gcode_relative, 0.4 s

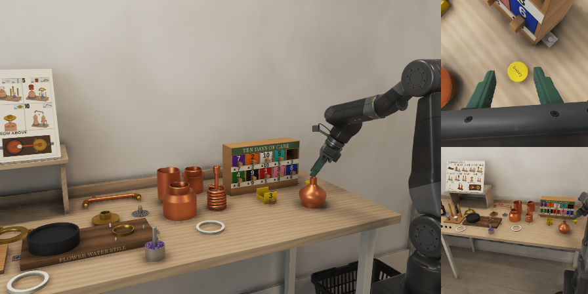R 548 58 74, 32 39 -86, 77 -64 -1, 51. Base. Camera -594 974 506, 88 -41 -23, -42 -91 0

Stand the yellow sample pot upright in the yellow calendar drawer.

G91 G1 X-0.2 Y-2.9 Z-0.3 A-0.3 B0.0 C-0.2 S51.0
